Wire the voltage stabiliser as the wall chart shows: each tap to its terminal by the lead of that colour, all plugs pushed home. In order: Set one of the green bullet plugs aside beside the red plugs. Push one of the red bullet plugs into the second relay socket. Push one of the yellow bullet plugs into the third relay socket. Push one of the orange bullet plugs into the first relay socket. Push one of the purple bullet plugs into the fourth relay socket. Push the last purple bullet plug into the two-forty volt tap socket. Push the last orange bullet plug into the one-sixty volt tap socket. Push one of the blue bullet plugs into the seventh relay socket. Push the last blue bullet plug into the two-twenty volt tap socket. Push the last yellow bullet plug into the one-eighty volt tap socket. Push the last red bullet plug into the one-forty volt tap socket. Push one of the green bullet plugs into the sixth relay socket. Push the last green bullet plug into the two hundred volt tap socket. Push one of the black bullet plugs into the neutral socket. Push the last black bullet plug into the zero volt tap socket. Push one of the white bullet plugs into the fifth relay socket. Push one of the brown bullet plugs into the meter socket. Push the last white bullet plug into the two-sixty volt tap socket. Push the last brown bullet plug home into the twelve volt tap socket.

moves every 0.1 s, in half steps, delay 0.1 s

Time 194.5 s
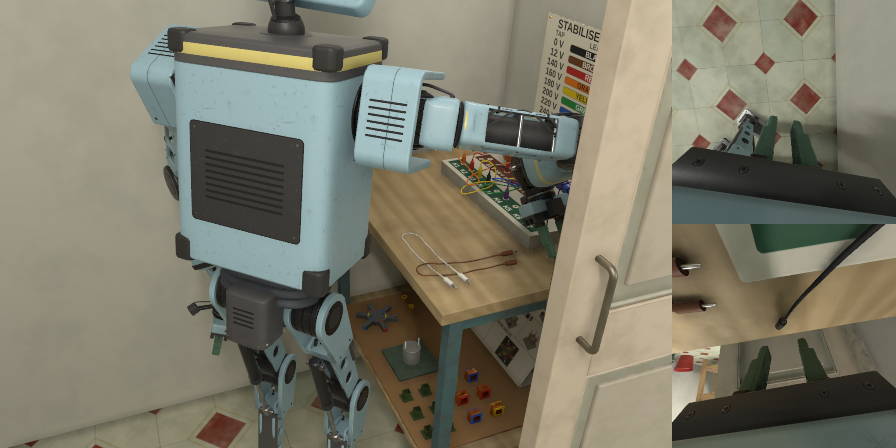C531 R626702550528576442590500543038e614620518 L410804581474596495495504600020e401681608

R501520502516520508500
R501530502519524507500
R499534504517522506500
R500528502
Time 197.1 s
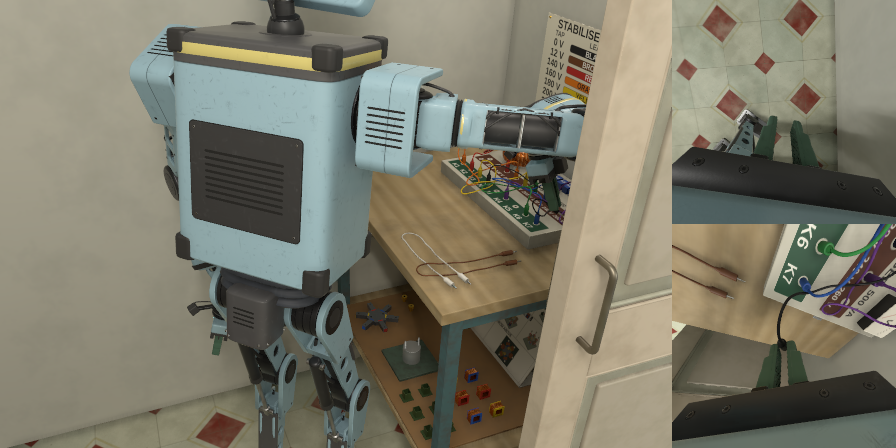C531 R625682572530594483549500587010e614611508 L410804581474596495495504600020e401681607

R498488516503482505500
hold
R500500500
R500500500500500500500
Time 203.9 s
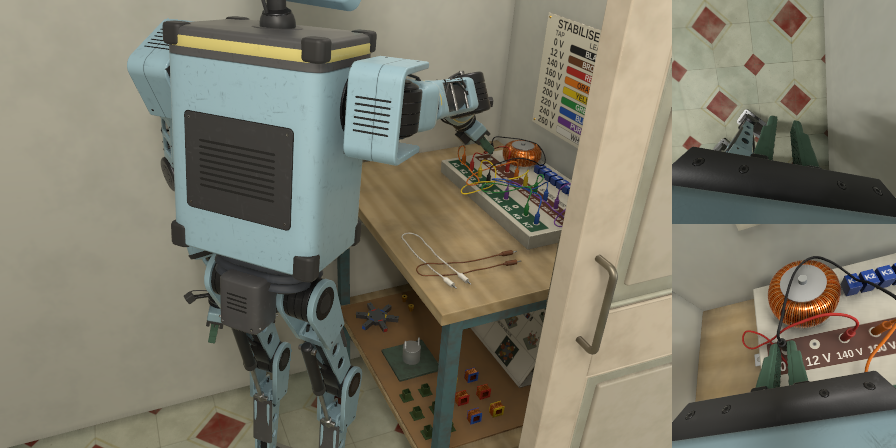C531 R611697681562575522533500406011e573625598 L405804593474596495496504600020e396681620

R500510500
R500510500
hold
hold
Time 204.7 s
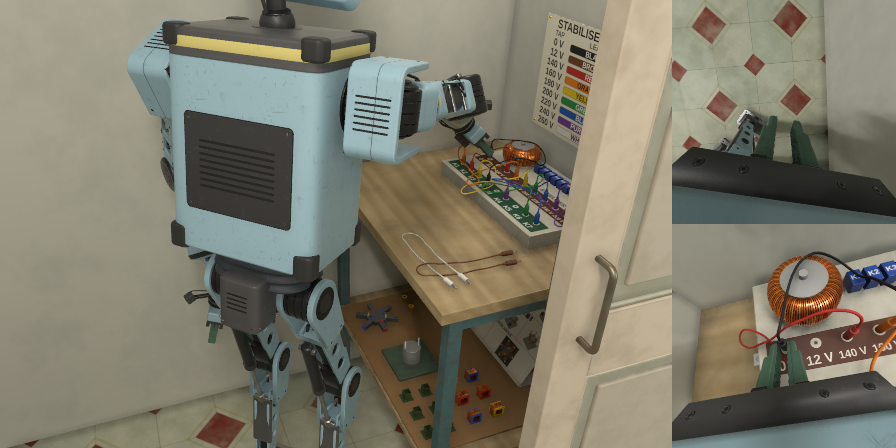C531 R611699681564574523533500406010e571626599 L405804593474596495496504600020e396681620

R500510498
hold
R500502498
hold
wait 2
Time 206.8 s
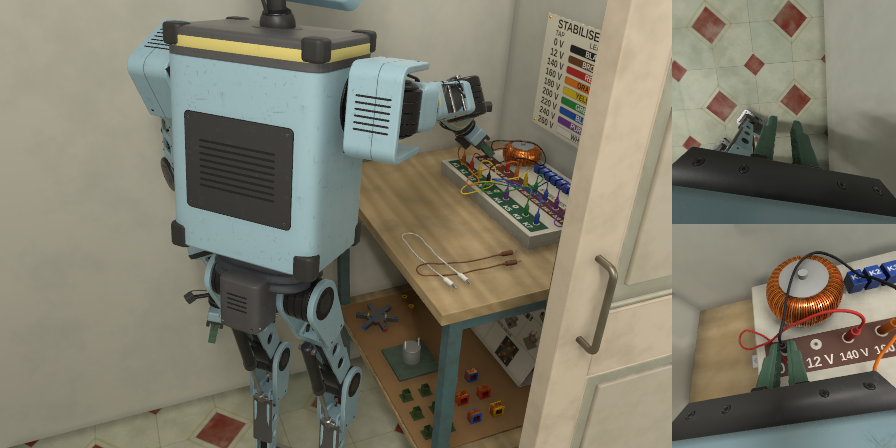C531 R612700681564573523533500406011e571627599 L405804593474596495496504600020e396681620

R500516498
R500522498
R500526498
R500526498
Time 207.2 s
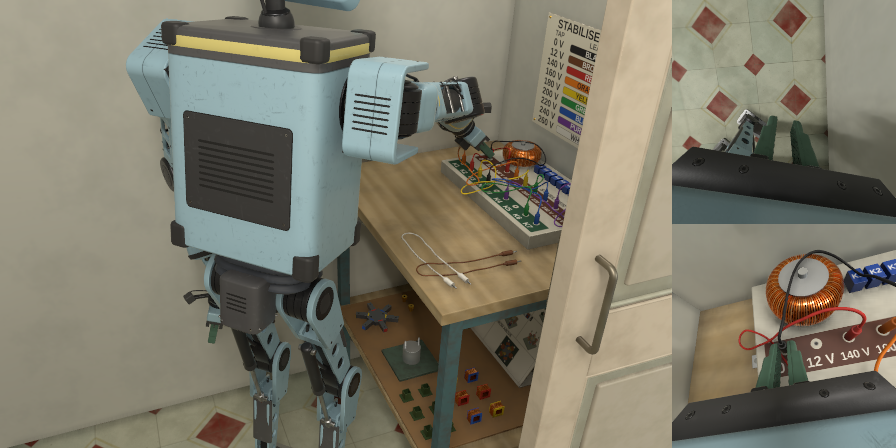C531 R612700681565572523533500406010e570628599 L404804593474597495496504600020e396681620

hold
R500512498
R500506498
hold
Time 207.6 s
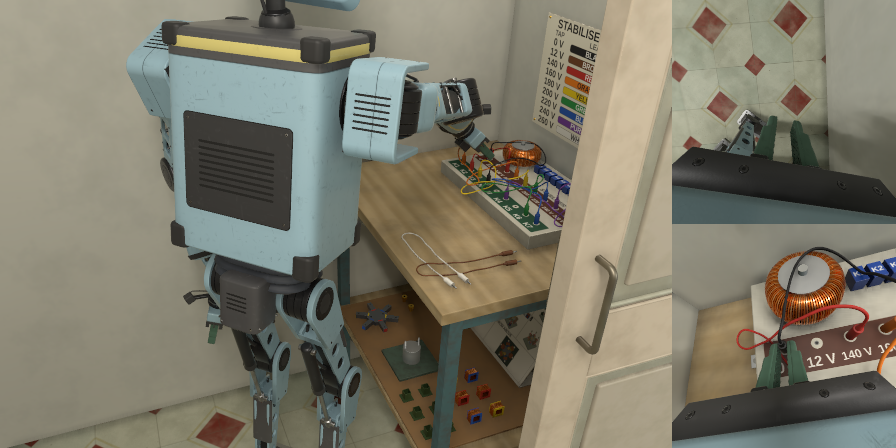C531 R612701681565572523533500406010e569629599 L404804593474596495496504600020e396681620

R500504498
hold
hold
R500504498498500501519
hold
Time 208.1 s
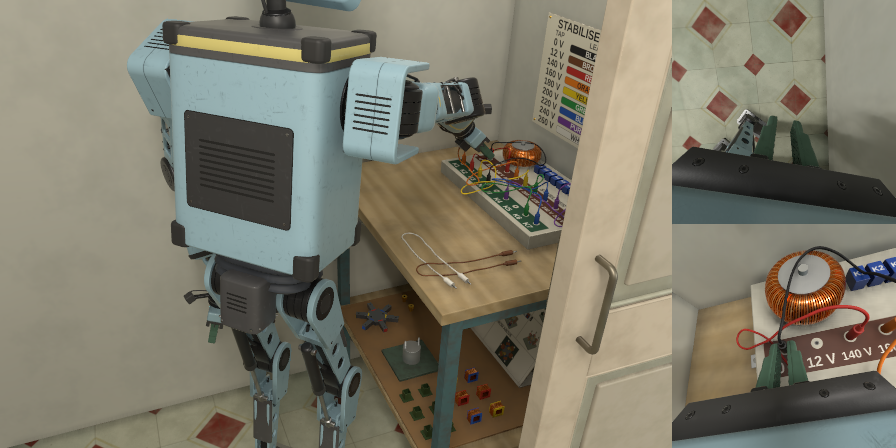C531 R612701681564573523533500406013e570628599 L405804593474596495496504600020e396681620

hold
hold
R498498500
R494490499
R490472498
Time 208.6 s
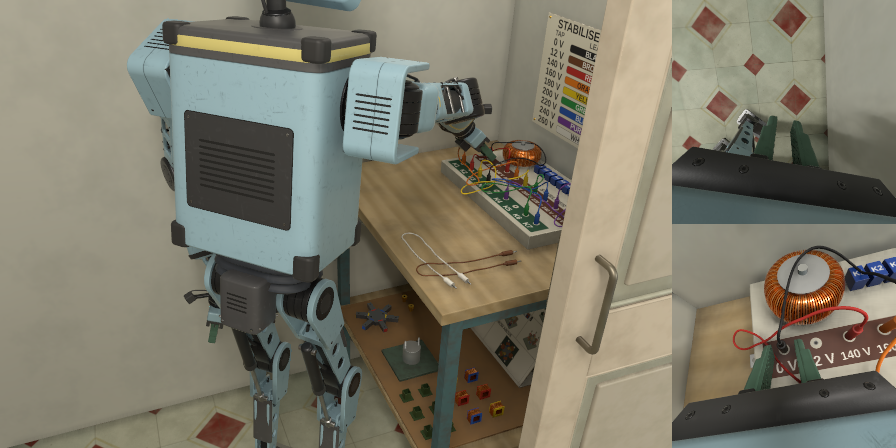C531 R611701681564573522533500406029e570628599 L405804594474596495496504600020e396681620

R483454494
R478442488
R473442483499498504500
R473446468496490509504e550440465
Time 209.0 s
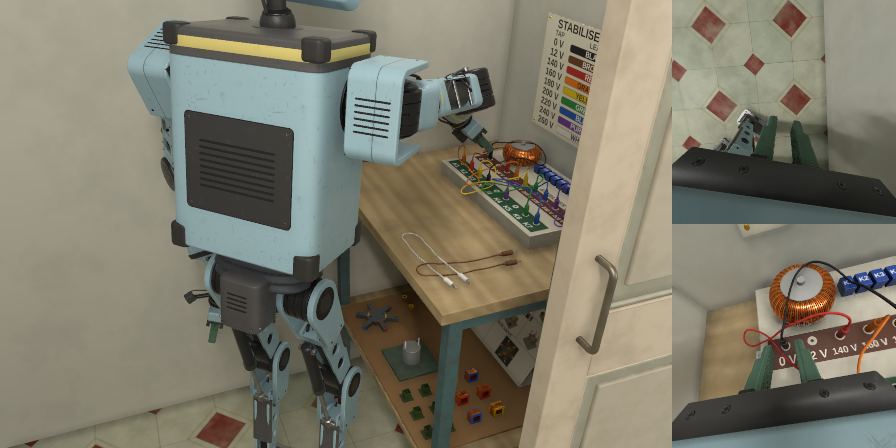C531 R608693679564573523534500406029e576621597 L405804594474596495496504600020e396681620

R471456445491480518500
R467466419487472528508
R462476398481464534500
R459484384476458539500
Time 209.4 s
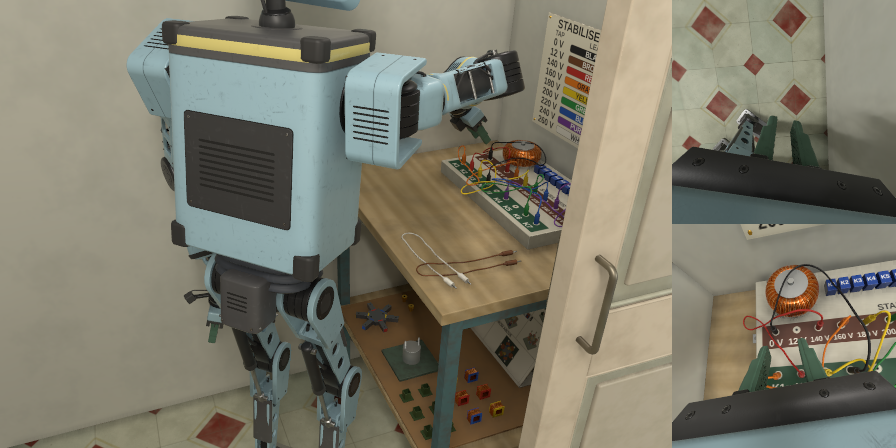C531 R601683668551582526546500411038e590608585 L405804594474596495496504600020e396681620

R459498378470454538500
R457512376466454535500
R458522374465454534500
R460528370461454531500
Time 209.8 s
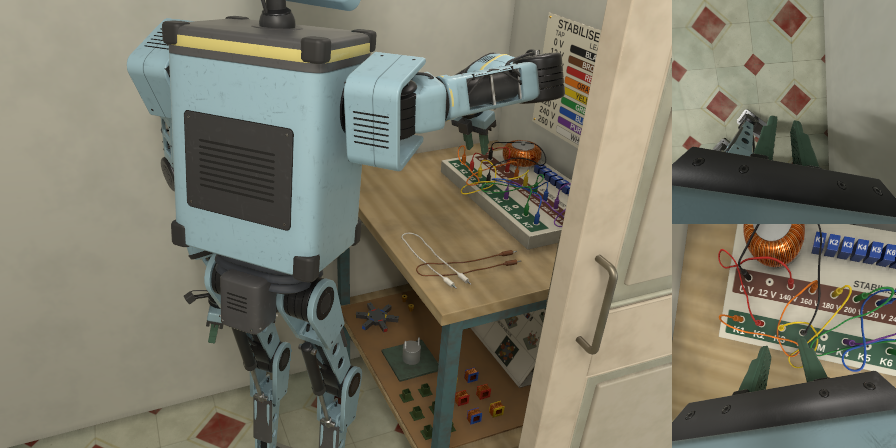C531 R592681642520596520572499431038e603604563 L405804593474596495496504600020e396681620

R461530368458454527500e516502446
R463528369457454524500e510502459
R465526369456454520500e508506469
R466526366453454515500e505510479
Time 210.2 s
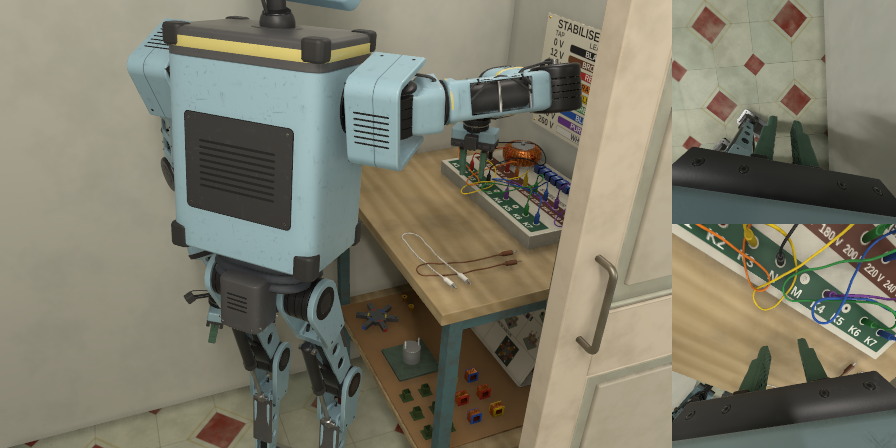C531 R584686615498600495591499459038e607604550 L405804593474596495496504600020e396681620

R468524366451454513500e503510488
R470522367452454509500e499512496
R472522367451454504500e499514504
R474518368451454500500e496518516
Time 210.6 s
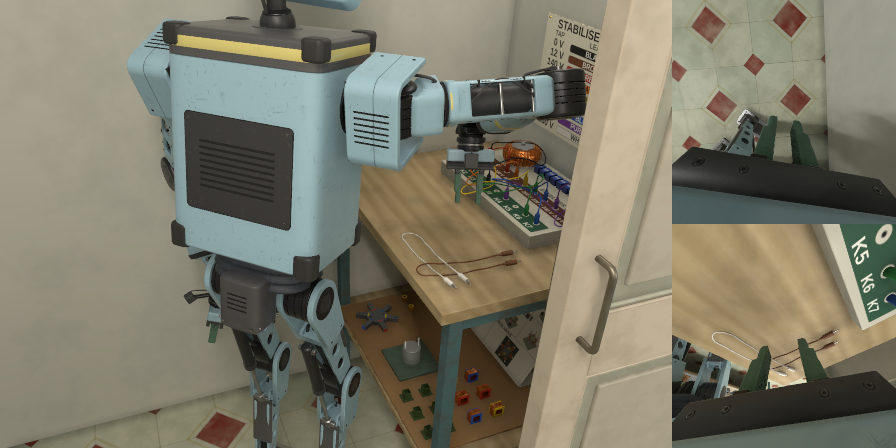C531 R577691587498592461600500493038e608607546 L405804594474596495496504600020e396681620

R476514368450454494500e496522526
R478510373453454490500e492526533
R479510379455456489500e487536542
R482514399464462489500e484544546
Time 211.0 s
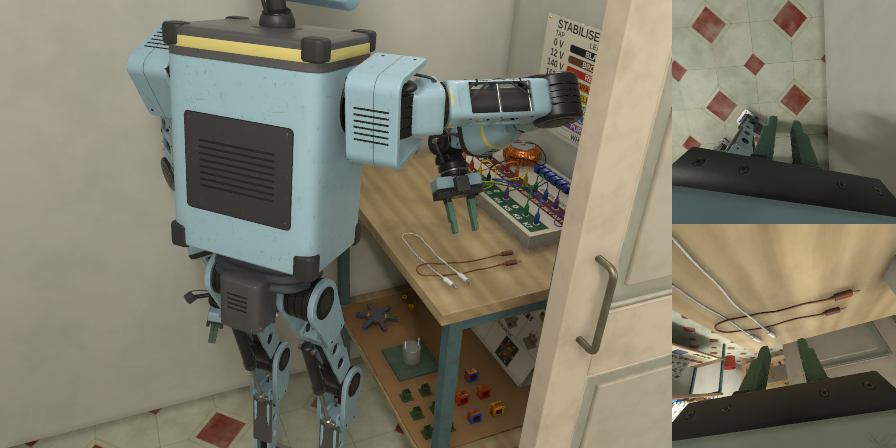C531 R572694558519573434596499527038e607611551 L405804593474596495496504600020e396681620

R488526427474472489500e483548543
R492532457484484492500
R497530481
R499524496498498500500
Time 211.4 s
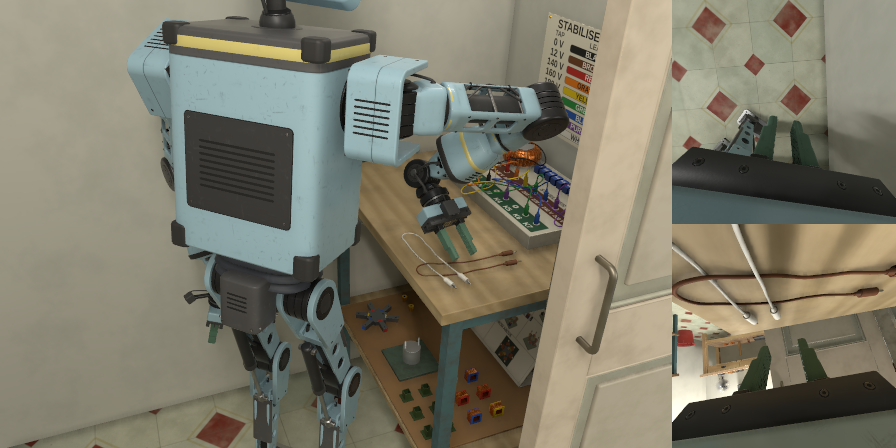C531 R569699542539556427588499547038e603620559 L405803594474596495496504600020e396681620

hold
hold
hold
hold
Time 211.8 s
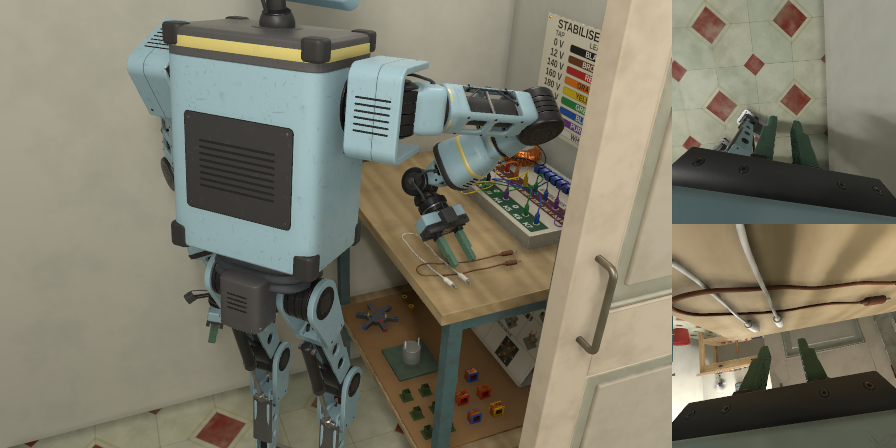C531 R569702541540556427588500548038e602623561 L405804593474596495496504600020e396681620

R502514499500502502480
R503528497
R503536495500502500500e496526493
R501536496e496534484
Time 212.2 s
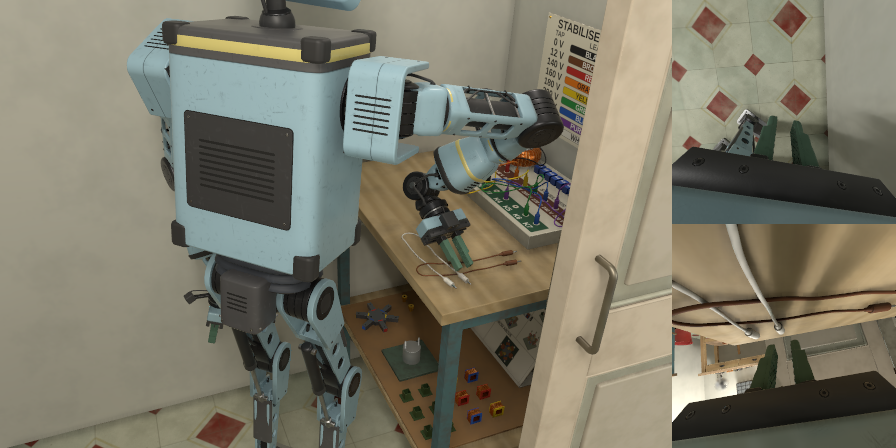C531 R570706541539556427588500547018e602624560 L405804593474596495496504600020e396681620

R500530498
R500522500
R500512502
hold
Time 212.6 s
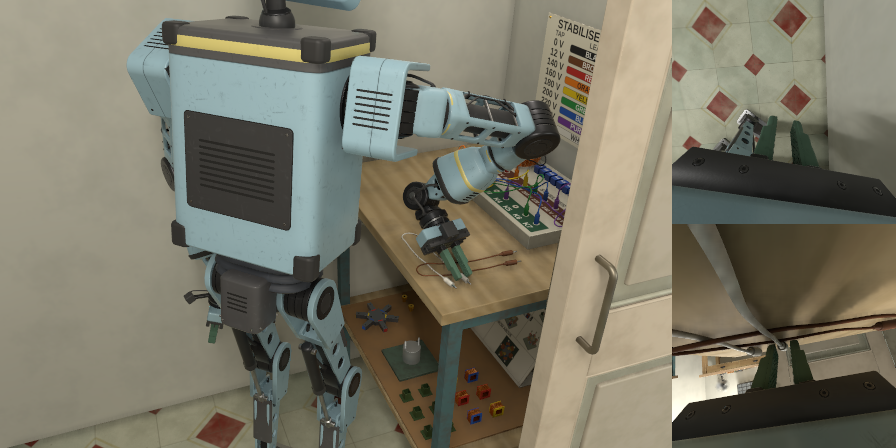C531 R570712541539555426588500547018e601630559 L405804593474596495496504600020e396681619

hold
R500502500502500500482
hold
hold
hold
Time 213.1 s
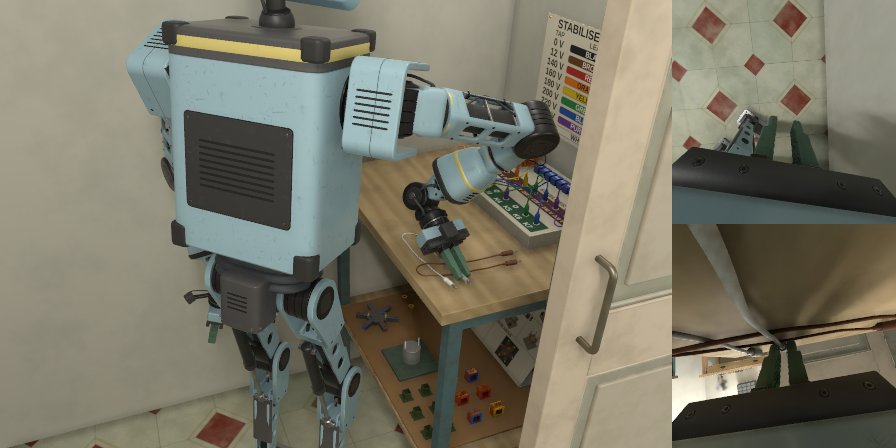C531 R570712541539556426589500547010e601630559 L405804593474596495496504600020e396681619

hold
hold
R500492500
R502480500
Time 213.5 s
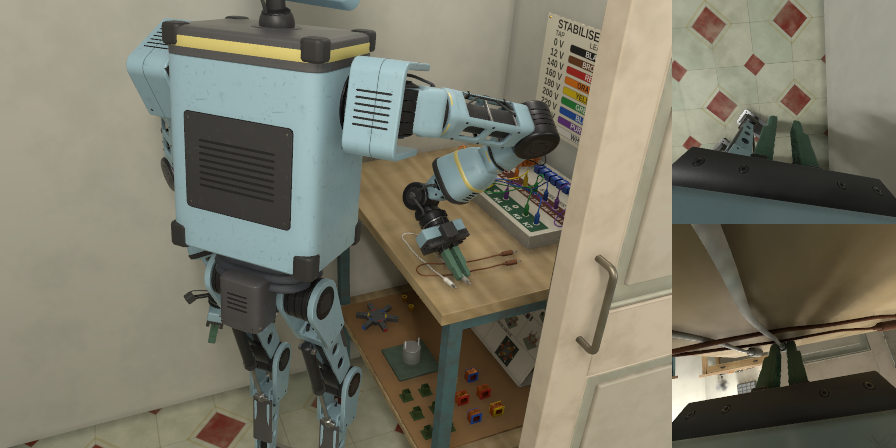C531 R570712541539556426588500547010e601630559 L405804593474596495496504600020e396681619

R503462503501502502500
R506450510505508503500
R516450527519520507500
R526458546530532512500
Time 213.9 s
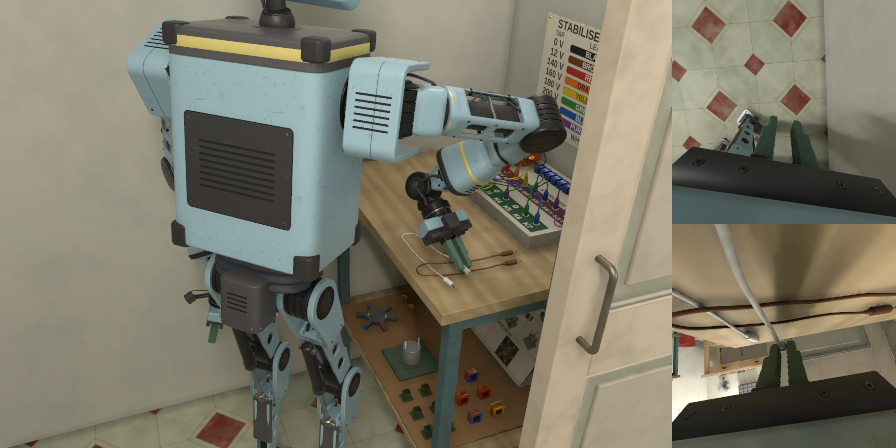C531 R571704542536558427590500544010e604624555 L405804594474596495496504600020e396681619

R537466567544542513500
R544470581555552512500
R549468591560556507500
R553464594564556502500
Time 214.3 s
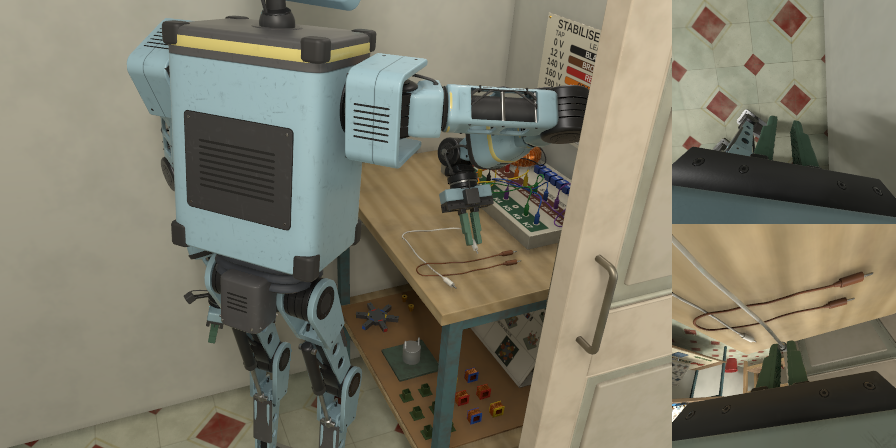C531 R577697555509581442599499515010e609612533 L405804593474596495496504600020e396681619

R557462595563556495500
R559460595561554488500
R562458596558554482500
R564458597558556475500
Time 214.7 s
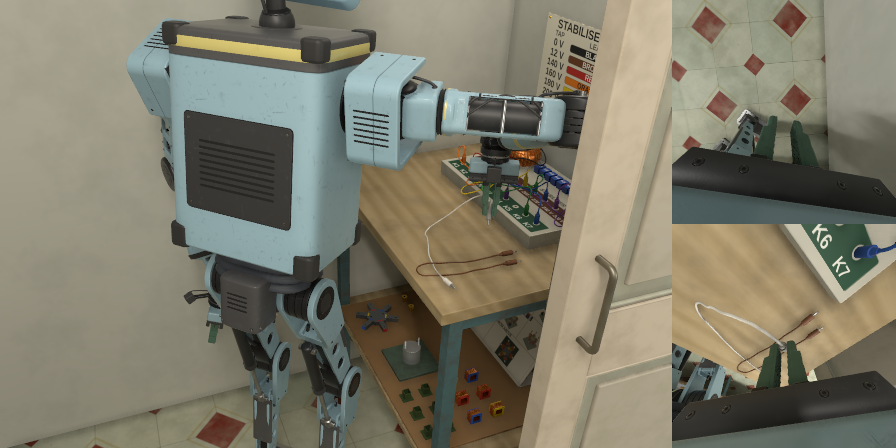C531 R589688576496599484596500473010e608608514 L405804593474596495496504600020e396681619

R567462593555556469500
R568468589552556464500
R563482584545552462500e510496535
R558500574536546462500e513498555
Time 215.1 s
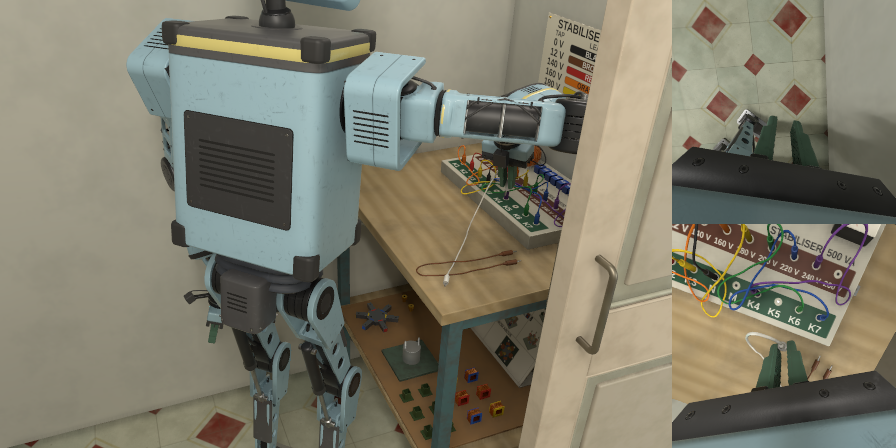C531 R604680596519596522576500436010e607608511 L405804593474596495496504600020e396681619

R540522553526532469500e510504558
R523542531515520481500
R509558513506508491500
R501560502
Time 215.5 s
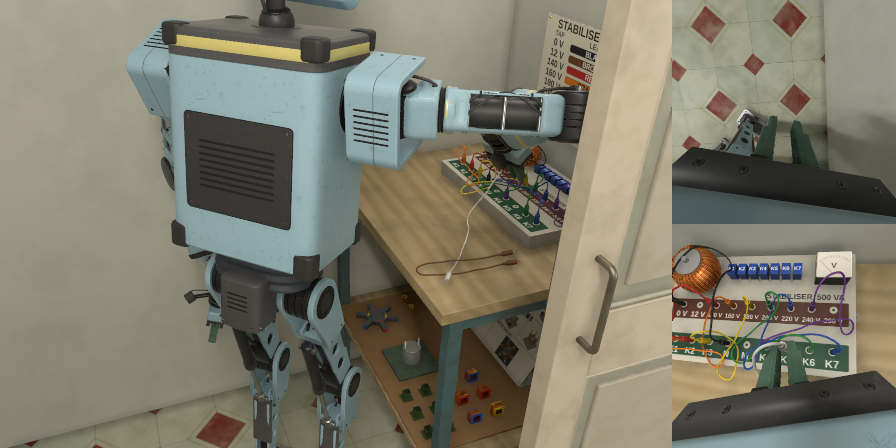C531 R613683608545583532557500418010e609608522 L405804594474596495496504600020e396681619

R498548500
R498532500
R498514500
R498504500
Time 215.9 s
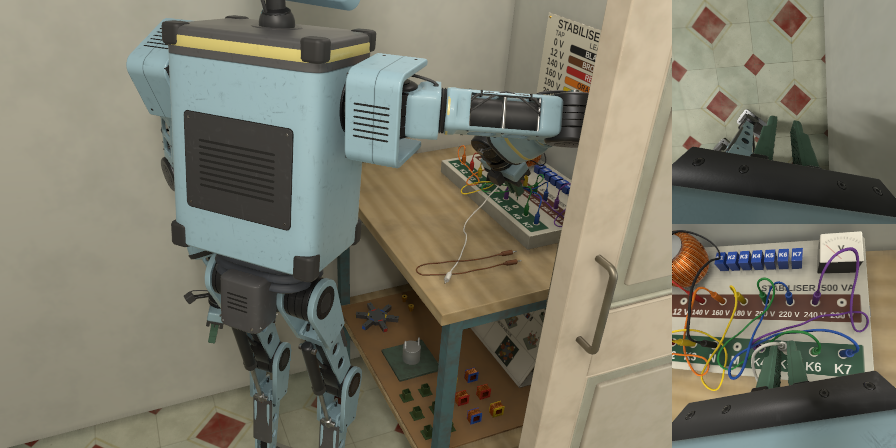C531 R614694608546583532557500418010e609612527 L405804593474596495496504600020e396681619

hold
hold
R500506500498500501500
R500512500497500503500
R500514500
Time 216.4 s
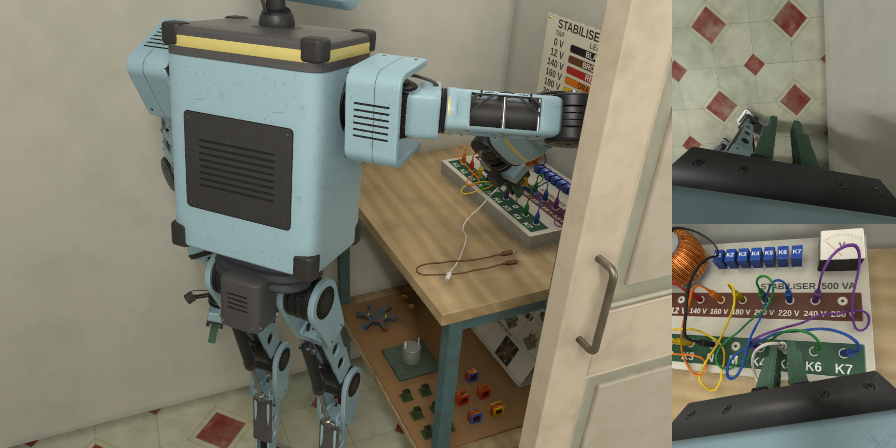C531 R613694608546583532557500418010e609612527 L405804593474596495496504600020e396681619

R502512500
R502510500
R500510500
R498512500
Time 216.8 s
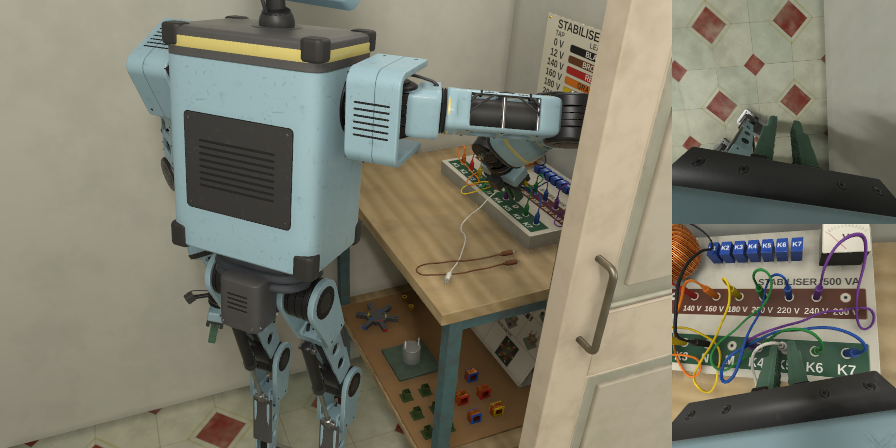C531 R614697608545584531557500418010e609613528 L405804593474596495496504600020e396681619

R500512500
hold
hold
hold
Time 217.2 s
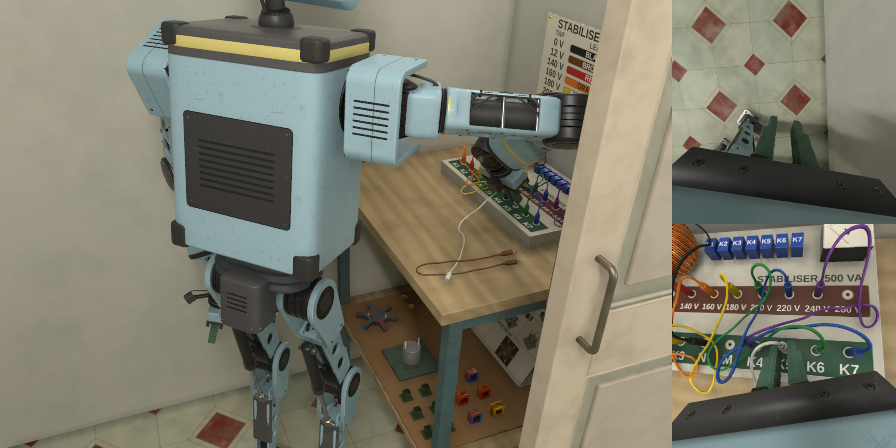C531 R613699608545584531557500418010e609613529 L404804593474596495496504600020e396681619

R502512499
R502522499
R502524499
R502526499
R502524499
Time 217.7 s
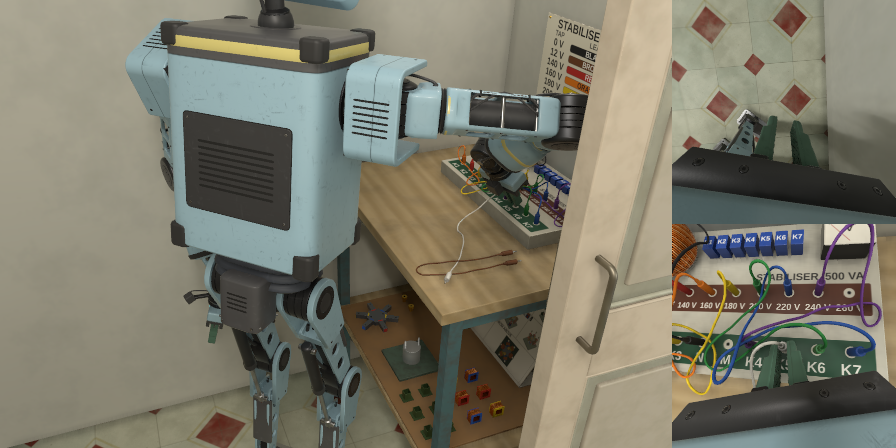C531 R613700608546583532557500418010e609614530 L404804593474597495496504600020e396681619

hold
R502512499
R502506499
hold
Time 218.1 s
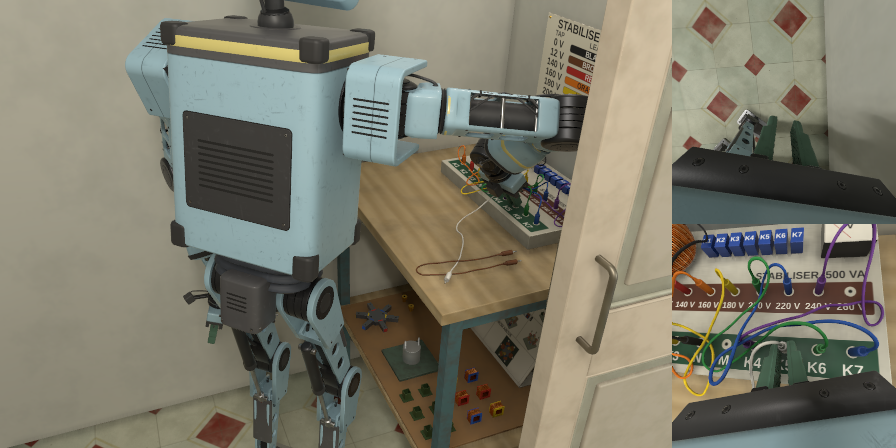C531 R613701608546583532557500418010e609614530 L404804593474596495496504600020e396681619

hold
hold
R502506499498500501520
hold
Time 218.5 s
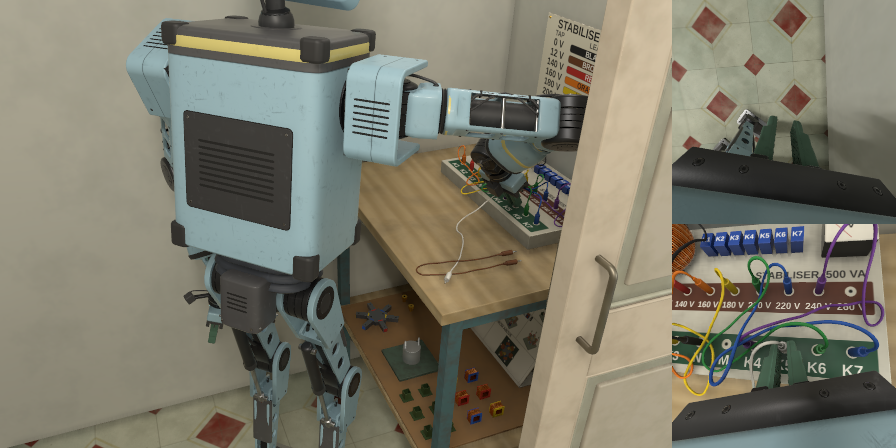C531 R613701608545583532557500418010e609614530 L405804593474596495496504600020e396681619

hold
hold
R498498500
R494490499
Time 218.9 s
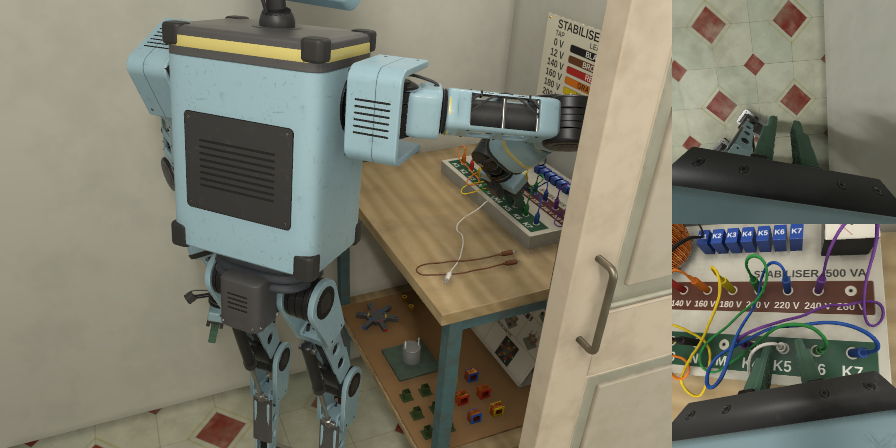C531 R614702608545584531557500418030e609614530 L405804594474596495496504600020e396681619

R493480496
R488462491
R483448487500502500500e501478478
R479442484500504500500
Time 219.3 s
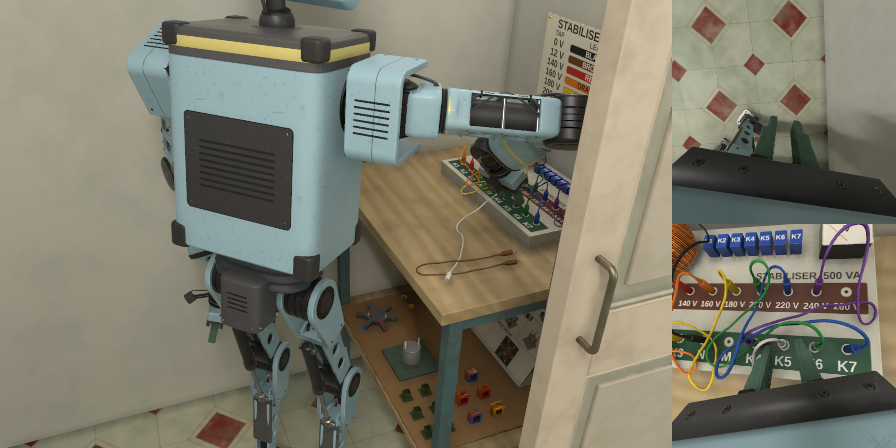C531 R612697607545584531557500418030e609613527 L405804594474596495496504600020e396681619

R480444483499510504506
R483450477496528509500
R486462472492546515514
R489474470492562523500
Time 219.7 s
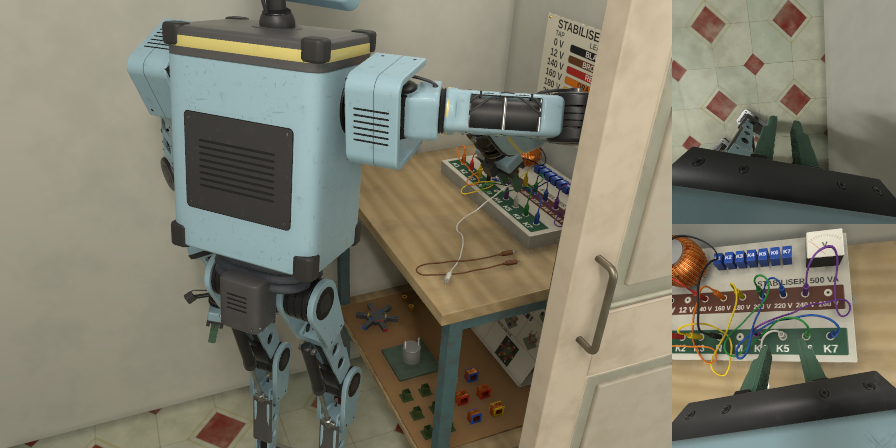C531 R608685603545586525548501412036e609609523 L405803594474597495496504600020e396681620

R489480468493576529506
R489484468497580530500
R489488470501580529500e500490502
R492494475505580530500
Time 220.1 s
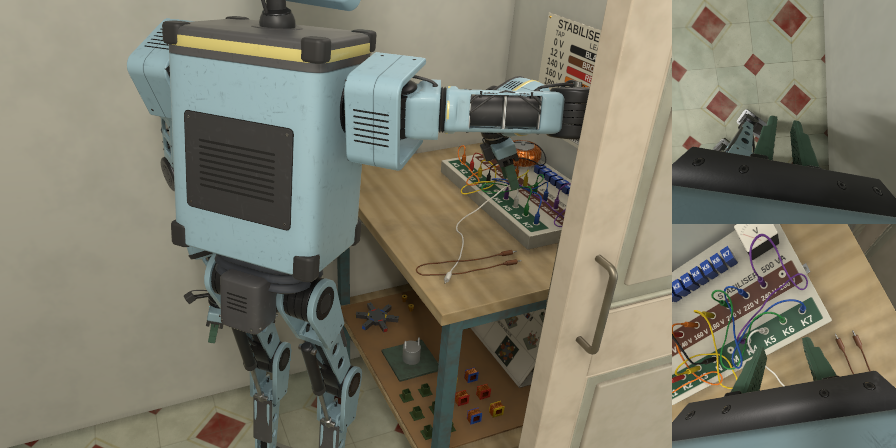C531 R605680596534594500499501400051e609607526 L405804594474596495496504600020e396681620

R493498480509580529500
R495502480514580528500
R498500485519580523500
R499500487524580520500
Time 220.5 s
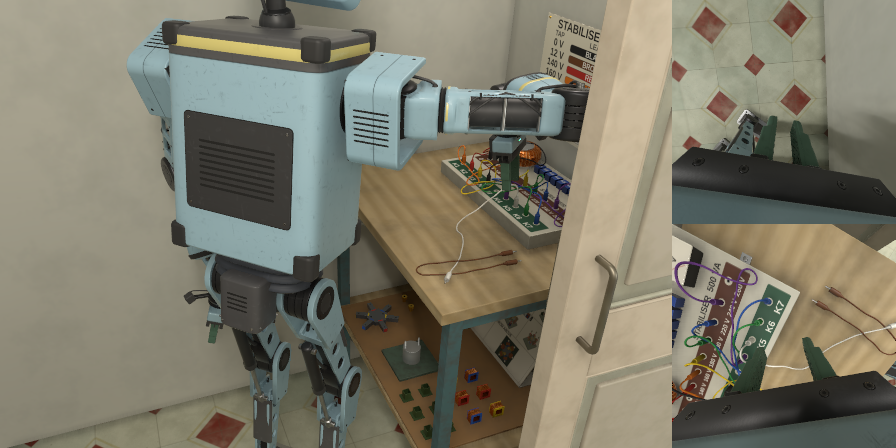C531 R603679591509599493442500419051e609607521 L405804593474596495496504600020e396681619

R501502488527578517500
R503500488528578513500
R504500491529580509500
R508498492532580506500
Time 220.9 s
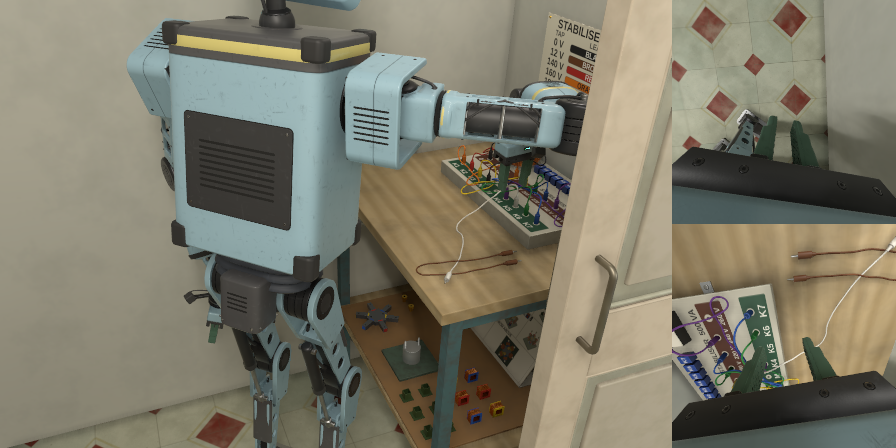C531 R604679589497599511406501465051e606608508 L405804593474596495496504600020e396681619

R511498490532578502500
R511498488532578496500e475504442
R512498486529580491500e477508453
R514496487528578488500e483508469 Le500500498
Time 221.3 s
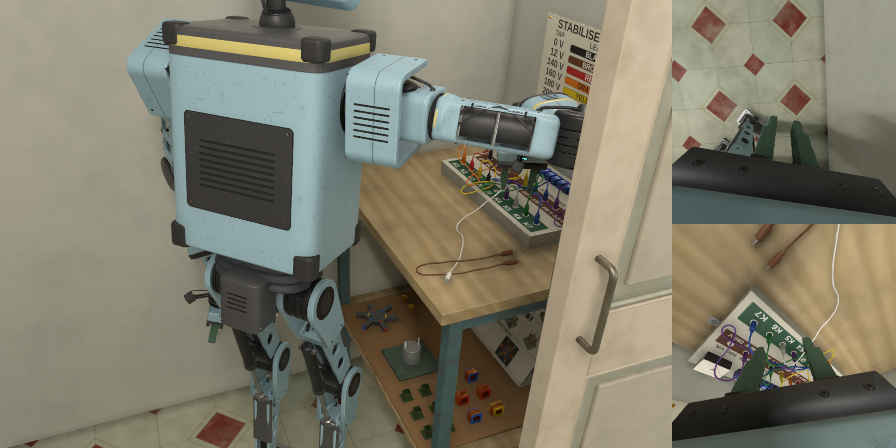C531 R606679587508594532403500524051e601608495 L405804593474596495496504600020e396681620

R514494487527574484500e491506485
R511504482521570481500
R502520474517568482500
R495522470516568479500
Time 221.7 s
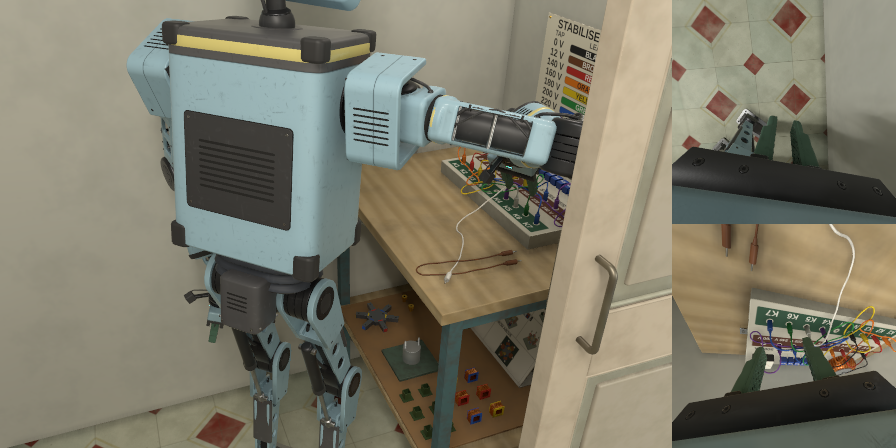C531 R608679583538585536430501572051e599610491 L405804593474596495496504600020e396681620

R486532464512568476500
R480544458510568476500
R472552454509570473500
R469558451505568472500
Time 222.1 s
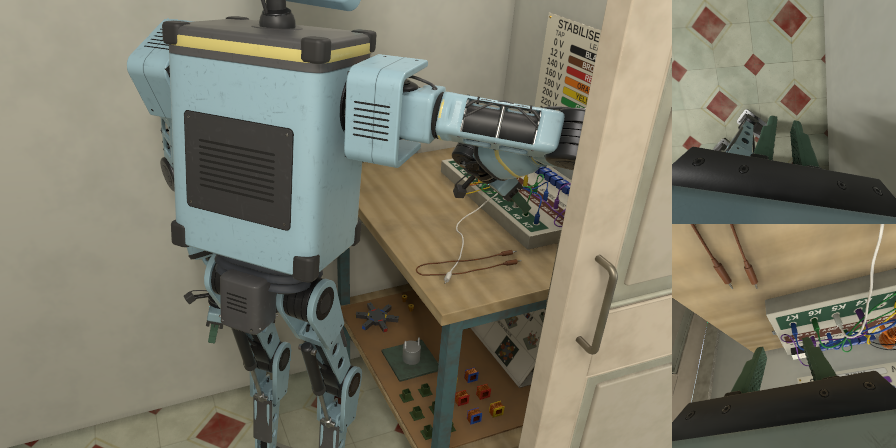C531 R606686575565574517473501596051e606612506 L405804593474596495496504600020e396681620

R473562460501554478500
R483558471499538487500
R492546483498520493500
R496530493
